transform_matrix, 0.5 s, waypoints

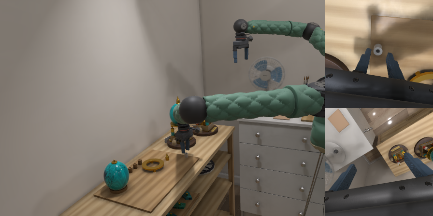R 726 -142 1329, 0 0 -100, 0 100 0, 110. L 756 394 881, 0 0 -100, -16 99 0, 36. Base. Camera -372 1497 1644, 73 -62 -30, -67 -74 -9
right matrix: -1.000 0.000 -0.002 0.726 0.000 1.000 -0.003 -0.142 0.002 -0.003 -1.000 1.329; gripper: 0.110
left matrix: -0.987 -0.159 -0.003 0.756 -0.159 0.987 0.000 0.394 0.003 0.000 -1.000 0.881; gripper: 0.036
base: 0.000 0.000 0.000

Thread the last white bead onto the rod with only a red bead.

right matrix: -1.000 0.000 -0.002 0.727 0.000 1.000 -0.002 -0.142 0.002 -0.002 -1.000 1.329
left matrix: -0.987 -0.159 0.006 0.757 -0.159 0.987 -0.007 0.392 -0.005 -0.008 -1.000 0.852
base: 0.000 0.000 -0.001
